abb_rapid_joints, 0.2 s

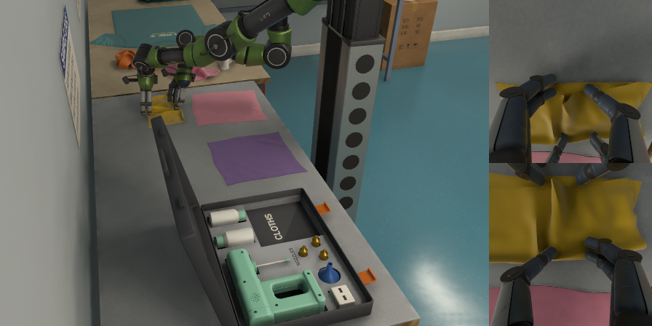R joints 20 -8 108 39 -100 61, 458 -273 20, 35 -4 -94, 14 -98 10, 41, tips 0 -29 145, 12 29 146, -12 29 146. L joints -41 47 30 33 -52 110, 568 -254 18, 11 3 -99, -6 -100 -4, 41, tips 0 29 145, 12 -29 147, -12 -29 147. Torso joints 648. Base. Camera 564 1454 884, -18 -81 -56, -98 22 0
T_ROB_R: MoveAbsJ [19.8,-8.1,108.3,39.3,-100.0,60.8], vmax, fine, tool0;
T_ROB_R: g_MoveTo 41.4;
T_ROB_R: Set_thumb [0.0,-29.4,145.1];
T_ROB_R: Set_index [11.5,29.1,146.5];
T_ROB_R: Set_middle [-11.5,29.1,146.4];
T_ROB_L: MoveAbsJ [-41.3,46.6,29.9,33.4,-52.5,110.4], vmax, fine, tool0;
T_ROB_L: g_MoveTo 40.9;
T_ROB_L: Set_thumb [0.0,29.3,145.2];
T_ROB_L: Set_index [11.5,-28.7,146.8];
T_ROB_L: Set_middle [-11.5,-28.8,146.8];
Set_torso [647.9];
Set_base [0.0,0.0,0.0];

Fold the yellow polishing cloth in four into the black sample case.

T_ROB_R: MoveAbsJ [19.6,-8.1,107.9,38.8,-99.6,60.7], vmax, fine, tool0;
T_ROB_R: g_MoveTo 33.2;
T_ROB_R: Set_thumb [0.0,-25.4,145.1];
T_ROB_R: Set_index [11.5,24.1,146.5];
T_ROB_R: Set_middle [-11.5,24.1,146.4];
T_ROB_L: MoveAbsJ [-41.3,46.9,29.1,33.3,-52.1,110.2], vmax, fine, tool0;
T_ROB_L: g_MoveTo 32.7;
T_ROB_L: Set_thumb [0.0,25.3,145.2];
T_ROB_L: Set_index [11.5,-23.7,146.8];
T_ROB_L: Set_middle [-11.5,-23.8,146.8];
Set_base [0.0,-0.1,0.0];
